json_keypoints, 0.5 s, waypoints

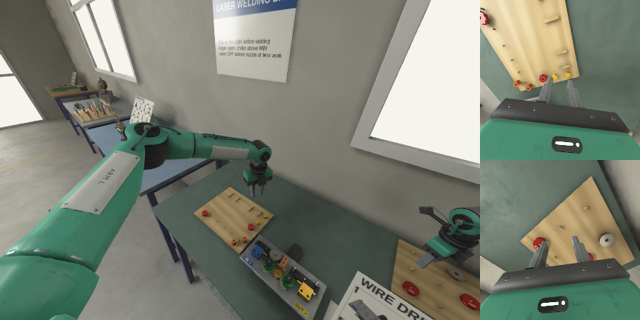R 589 -499 94, 0 1 -100, 55 -84 0, 49. L 695 96 153, -1 -1 -100, 60 -80 0, 29. Base. Camera 143 21 688, 81 22 -55, 26 -96 0
{"right": {"points": [588.6, -499.8, 214.1, 570.1, -469.7, 94.3, 608.1, -527.9, 93.9]}, "left": {"points": [695.8, 97.4, 272.7, 709.6, 77.0, 152.8, 680.3, 115.8, 152.7]}, "base": [0.0, 0.0, 0.000]}

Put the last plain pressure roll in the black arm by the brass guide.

{"right": {"points": [615.1, -633.1, 191.8, 593.3, -605.5, 72.0, 636.7, -659.7, 71.7]}, "left": {"points": [695.9, 97.2, 273.0, 709.7, 76.8, 153.0, 680.4, 115.6, 152.9]}, "base": [0.0, 0.2, 0.000]}
